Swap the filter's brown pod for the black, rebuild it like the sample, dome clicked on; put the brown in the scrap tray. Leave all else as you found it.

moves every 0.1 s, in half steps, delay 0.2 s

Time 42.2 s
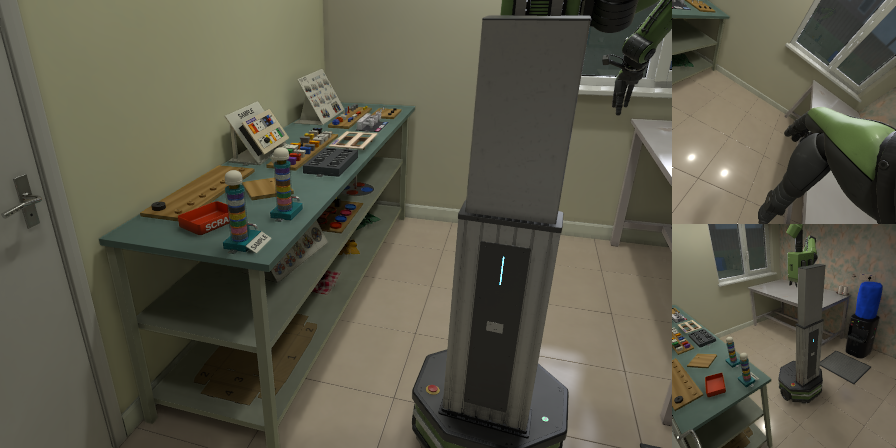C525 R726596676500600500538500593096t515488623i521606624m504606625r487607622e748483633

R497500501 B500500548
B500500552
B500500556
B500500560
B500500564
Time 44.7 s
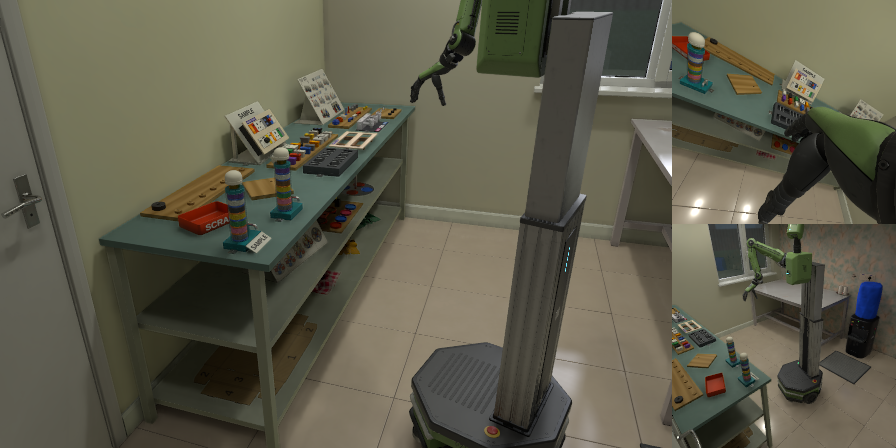C525 R577596714500600500417500555096t515488623i521606624m504606625r487607622e624483727

B500500578
B500500575
B500500572
B500500569
B501500566
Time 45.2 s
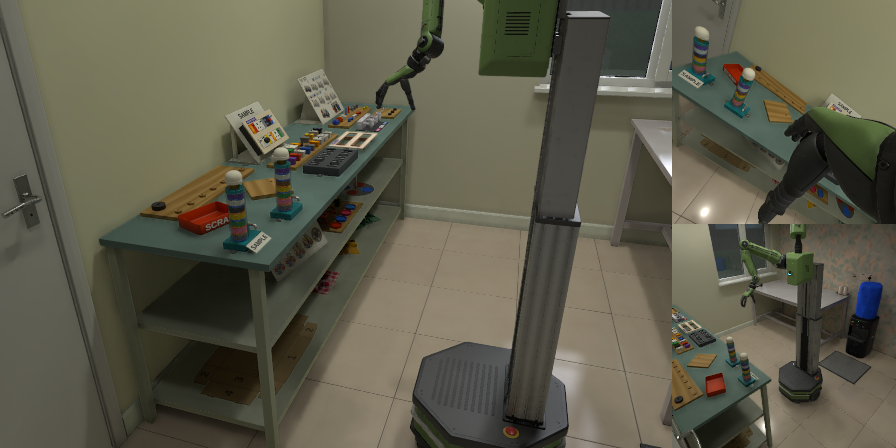C525 R548596695500600500404500529096t515488623i521606624m504606625r487607622e589483721

B501500562
R500500500 B500500557
B500500554
B500500549
B500500545
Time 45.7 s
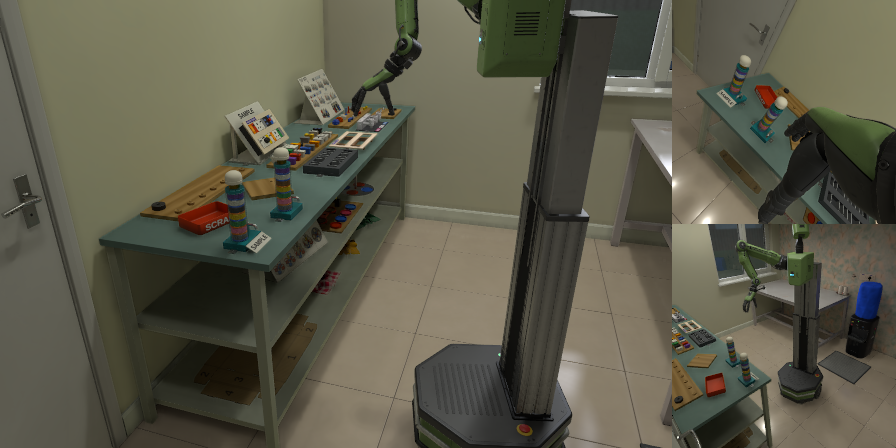C525 R529596674500600500400500506096t515488623i521606624m504606625r487607622e562483708

B500500540
B500500536
B500500530
R501500501 B500500525
B500500520
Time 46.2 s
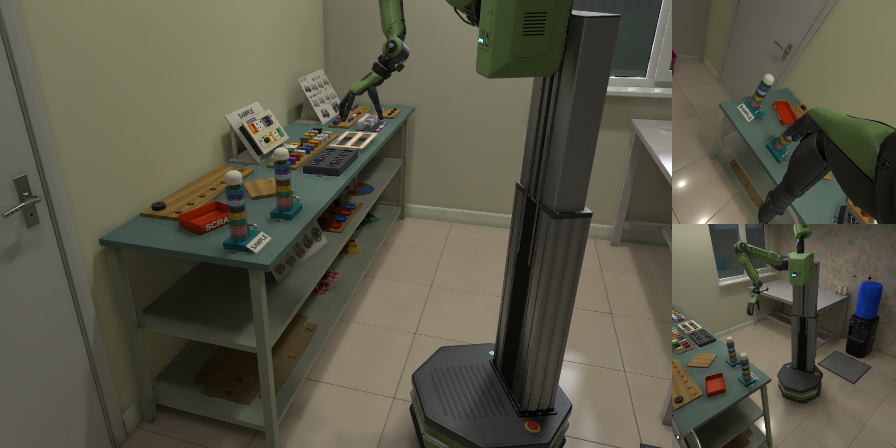C525 R520596658500600500400500491096t515488623i521606624m504606625r487607622e547483696

B500500515
B500500509
B500500504
hold
hold
